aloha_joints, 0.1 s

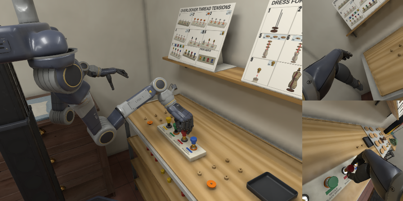R joints -40 28 31 85 -48 -92 59, 521 -179 86, 0 0 -100, 53 -85 0, 12, tips 16 27 124, 15 66 125, 6 44 68, -10 40 60, -21 40 54. L joints 22 -7 30 127 52 -72 -43, 399 351 201, 50 -1 -87, -87 0 -50, 96, tips 15 12 123, 21 -106 124, 4 -106 125, -13 -107 122, -28 -104 102. Torso joints 589. Base. Camera 93 -819 589, 36 84 -41, 90 -43 -8
[0.385, -0.124, 0.516, 2.218, 0.902, -1.255, -0.756, 1.00, 0.015, 0.012, 0.123, 0.021, -0.106, 0.124, 0.004, -0.106, 0.125, -0.013, -0.107, 0.122, -0.028, -0.104, 0.102, -0.695, 0.497, 0.540, 1.483, -0.837, -1.597, 1.031, 0.13, 0.016, 0.027, 0.124, 0.015, 0.066, 0.125, 0.006, 0.044, 0.068, -0.010, 0.040, 0.060, -0.021, 0.040, 0.054, 0.589, 0.000, 0.000, 0.000]

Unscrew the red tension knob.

[0.385, -0.124, 0.516, 2.218, 0.902, -1.254, -0.757, 1.00, 0.015, 0.012, 0.123, 0.021, -0.106, 0.124, 0.004, -0.106, 0.125, -0.013, -0.107, 0.122, -0.028, -0.104, 0.102, -0.641, 0.359, 0.523, 1.651, -0.551, -1.422, 0.575, 0.00, 0.015, 0.039, 0.122, 0.017, 0.052, 0.122, 0.006, 0.044, 0.065, -0.010, 0.041, 0.057, -0.021, 0.041, 0.052, 0.589, 0.000, 0.000, 0.000]
